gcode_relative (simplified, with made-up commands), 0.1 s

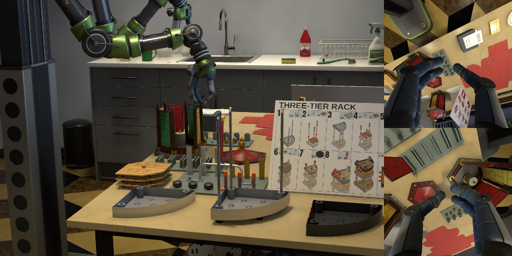R 590 10 232, -15 5 -99, -92 35 16, 9, tips 0 -14 145, 12 13 147, -12 13 147. L 403 401 414, 0 0 -100, 49 87 0, 18, tips 0 18 145, 12 -17 146, -12 -17 146. Base. Camera 1208 -2120 639, -29 93 -22, 96 29 -2

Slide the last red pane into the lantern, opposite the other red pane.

T1 G91 G1 X16.1 Y-15.0 Z-5.2 A0.0 B-0.2 C3.7 S10.9
T2 G91 G1 X0.0 Y0.0 Z0.0 A0.0 B0.0 C0.0 S17.9
